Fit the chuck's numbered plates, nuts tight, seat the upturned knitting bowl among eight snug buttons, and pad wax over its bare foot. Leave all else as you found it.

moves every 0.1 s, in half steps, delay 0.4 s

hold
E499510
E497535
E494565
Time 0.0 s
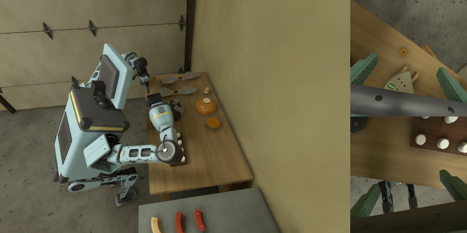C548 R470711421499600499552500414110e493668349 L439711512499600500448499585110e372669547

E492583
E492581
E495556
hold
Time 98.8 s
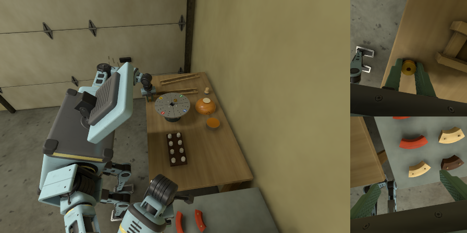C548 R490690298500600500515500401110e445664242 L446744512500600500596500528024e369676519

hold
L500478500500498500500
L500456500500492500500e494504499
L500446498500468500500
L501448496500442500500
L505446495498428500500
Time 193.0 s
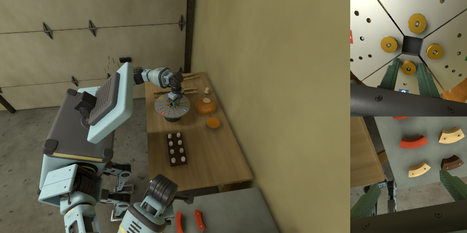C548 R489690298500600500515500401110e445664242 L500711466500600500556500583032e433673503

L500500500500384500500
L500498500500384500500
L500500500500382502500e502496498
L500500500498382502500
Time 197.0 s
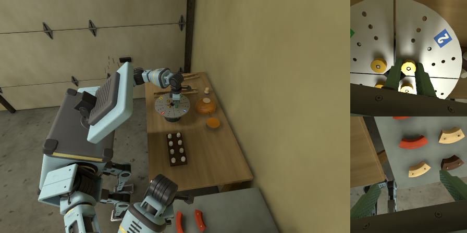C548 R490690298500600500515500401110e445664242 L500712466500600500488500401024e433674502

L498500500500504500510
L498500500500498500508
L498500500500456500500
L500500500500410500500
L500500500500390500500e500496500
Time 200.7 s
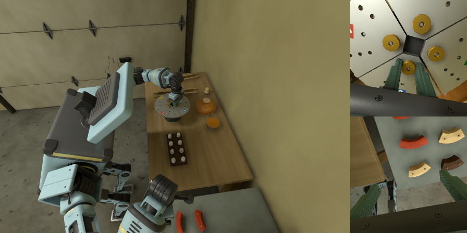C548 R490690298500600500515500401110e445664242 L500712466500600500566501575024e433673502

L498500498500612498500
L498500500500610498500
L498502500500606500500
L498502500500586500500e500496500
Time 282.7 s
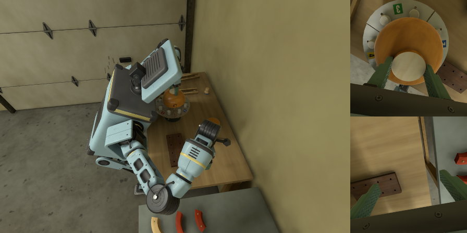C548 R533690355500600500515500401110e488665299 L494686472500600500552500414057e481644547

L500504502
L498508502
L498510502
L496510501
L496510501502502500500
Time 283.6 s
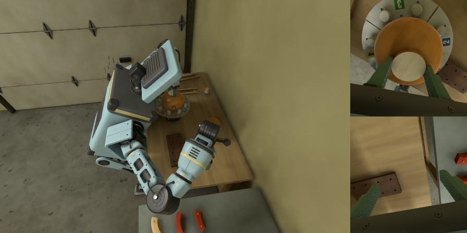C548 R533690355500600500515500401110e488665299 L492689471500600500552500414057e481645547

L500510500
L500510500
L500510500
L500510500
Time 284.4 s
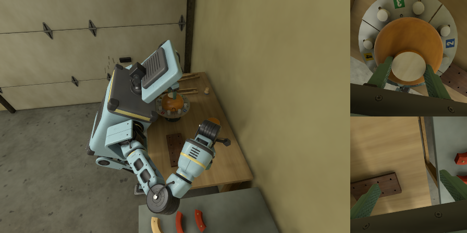C548 R533690355500600500515500401110e488665299 L492694471500600500551501414057e482648548

L500518500
L500500500
hold
L500500500
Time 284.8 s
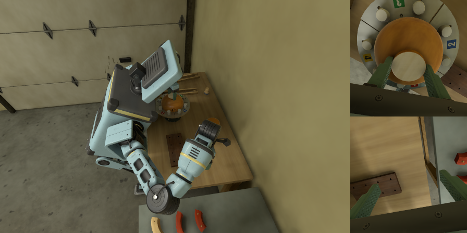C548 R533690355500600500515500401110e488665299 L492695471500600501551501414057e483649548

hold
hold
hold
L500500500500500500515
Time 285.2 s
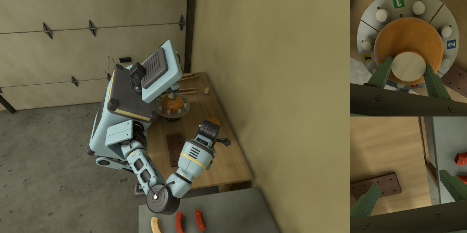C548 R533690355500600500515500401110e488665299 L492695471500600501551501414057e483649548

hold
hold
hold
hold
hold
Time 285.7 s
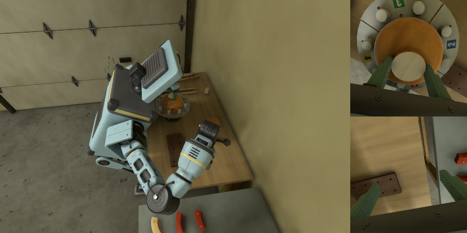C548 R533690355500600500515500401110e488665299 L492695471500600501551501414065e483649548

L500484500
L504468501
L524464500
L549472497
L563482497e512498486
L565490498e515500484
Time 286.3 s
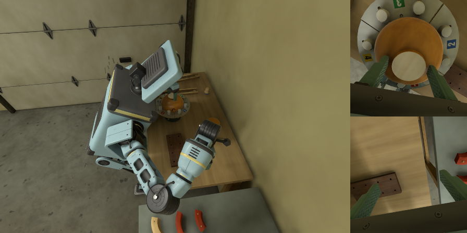C548 R533690355500600500515500401110e488665299 L492694471500600501551501414072e483648548

L553494498e512500486
L539496498
L522498499
hold
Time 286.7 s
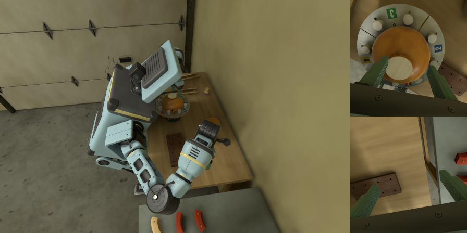C548 R533690355500600500515500401110e488665299 L501688471499600501551501414072e484647545

hold
hold
L491500478
L483500453
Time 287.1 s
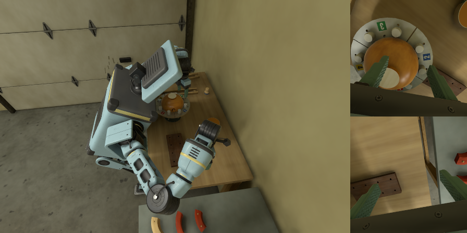C548 R533690355500600500515500401110e488665299 L510687471500600501551501414072e486647543

L474498429
L470498417e528474435
L467500412e527474429
L469500412e525478427
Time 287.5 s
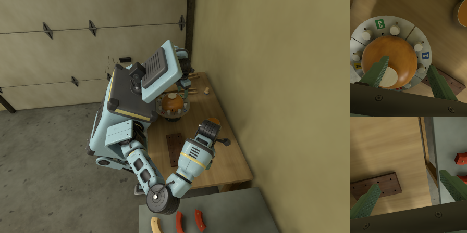C548 R533690355500600500515500401110e488665299 L509687468500600501551501414072e487647542

L474500429e519484438
L482500449e511486455
L490500472
hold
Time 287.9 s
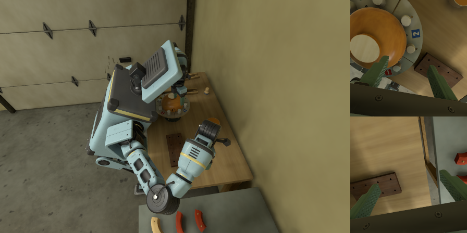C548 R533690355500600500515500401110e488665299 L502687450500600501551501414072e493642528

hold
L500500502
hold
hold
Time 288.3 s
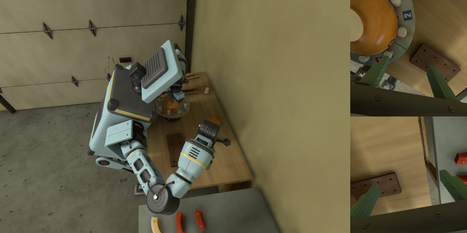C548 R533690355500600500515500401110e488665299 L499687440500600501551501414072e496639517

L513500520500498500500
L528502543500494500478
L543504565498490500500
L553504579500488500500
L556502585500488500500e476520565
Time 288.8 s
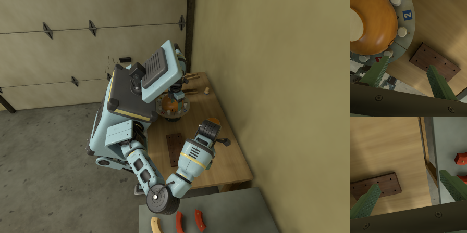C548 R533690355500600500515500401110e488665299 L499687441500600501551501414072e496639517

L557502590500488500500e472518563
L559506592500486500500e471520560
L557510588500486500500
L558518588502488500500
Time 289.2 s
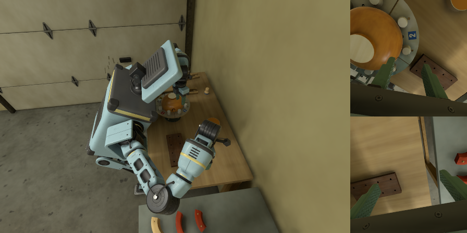C548 R533690355500600500515500401110e488665299 L507687453500600500557500418050e494644529

L556526585502488500500
L556534585500486498500
L554538583500486498500e481526532
L554542583500486500500e484524526
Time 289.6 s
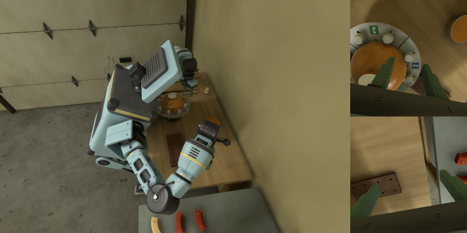C548 R533690355500600500515500401110e488665299 L520688473500600500565500424050e488648542

L554540581500488500500e489526521
L552540581500488498500e491524517
L554542583502486498500e492520513
L554542581502486500500
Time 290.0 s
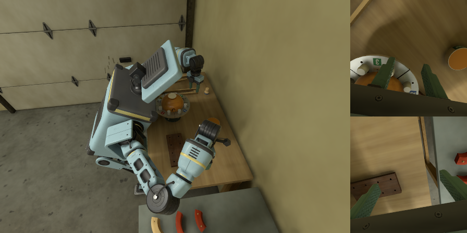C548 R533690355500600500515500401110e488665299 L532695491500600500572500430050e484655550

L552542581500488500500
L552540581500488498500
L552542581500488498500
L551544577500488498500
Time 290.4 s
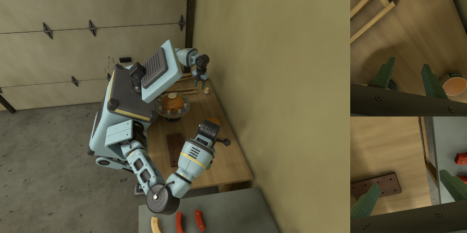C548 R533690355500600500515500401110e488665299 L544704509500600500578500438050e481660554

L546546568500488500500
L533546548500490500500
L520542525e507510491
L509524509e503502496
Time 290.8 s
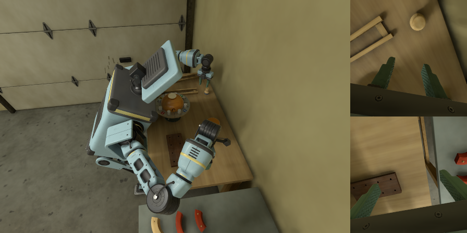C548 R533690355500600500515500401110e488665299 L556714527500600500584500445050e483666553

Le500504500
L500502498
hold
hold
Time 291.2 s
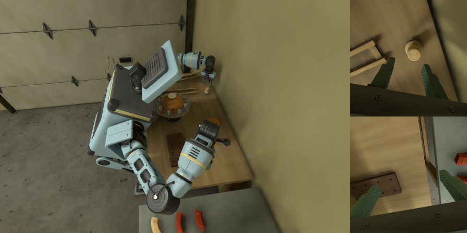C548 R533690355500600500515500401110e488665299 L563723538499600499587500451050e487670550

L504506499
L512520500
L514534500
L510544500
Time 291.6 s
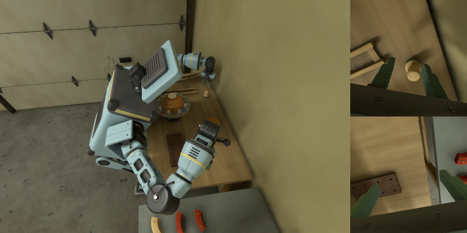C548 R533690355500600500515500401110e488665299 L563724538500600500587500451050e487671550

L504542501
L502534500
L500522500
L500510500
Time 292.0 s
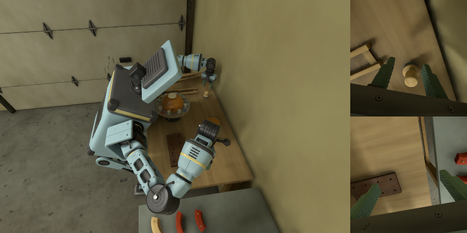C548 R533690355500600500515500401110e488665299 L565728538500600500587500451050e488673548

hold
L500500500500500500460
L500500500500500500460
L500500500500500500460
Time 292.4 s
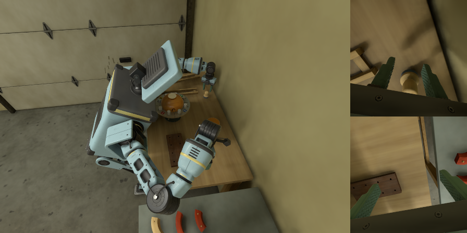C548 R533690355500600500515500401110e488665299 L566736538500600500587500451050e489677548

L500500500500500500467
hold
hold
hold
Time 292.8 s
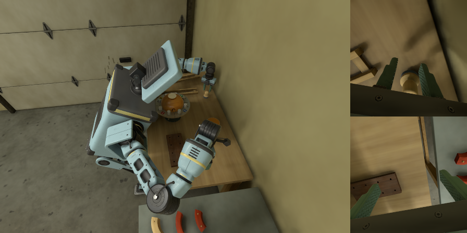C548 R533690355500600500515500401110e488665299 L566736538500600500587500451033e489677548

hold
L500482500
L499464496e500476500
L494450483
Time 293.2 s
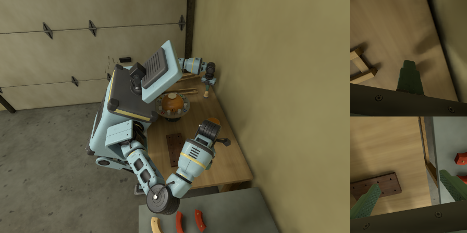C548 R533690355500600500515500401110e488665299 L566736538500600500587500451000e489677548

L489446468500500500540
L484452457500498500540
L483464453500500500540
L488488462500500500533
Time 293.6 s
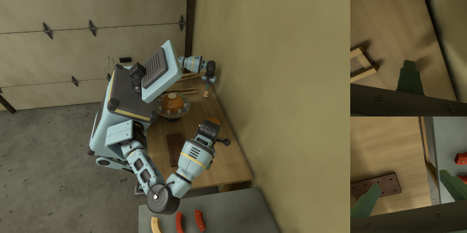C548 R533690355500600500515500401110e488665299 L566731537500600500587500451000e489674548

L493512477
L498516490
hold
hold
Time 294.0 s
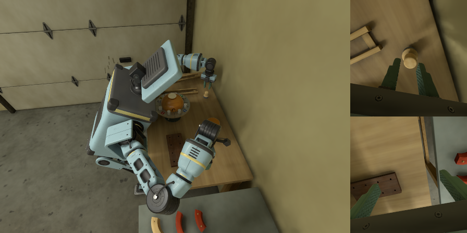C548 R533690355500600500515500401110e488665299 L562722528501600500587499451037e487670549

L502514500
L506530501
L506542501
L504544501
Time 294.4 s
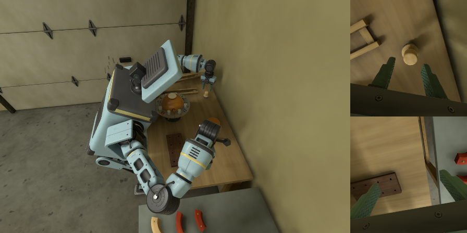C548 R533690355500600500515500401110e488665299 L562724526500600500587500452049e487670549

L502538500e502510498
L500530500
L500514500
hold
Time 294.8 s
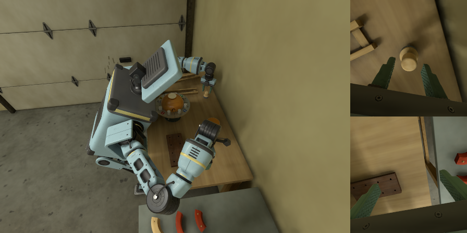C548 R533690355500600500515500401110e488665299 L563731526500600500587500451049e488673549

L500500502
L500500500500500500460
L500500500500500500460
L500500500500500500460
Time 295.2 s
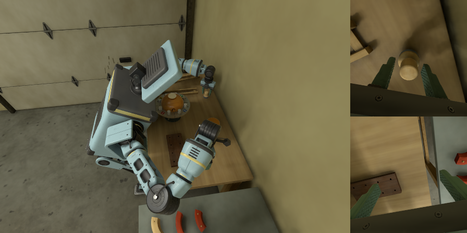C548 R533690355500600500515500401110e488665299 L563736526500600500587500451049e489675548

L500500500500500500471
hold
hold
hold
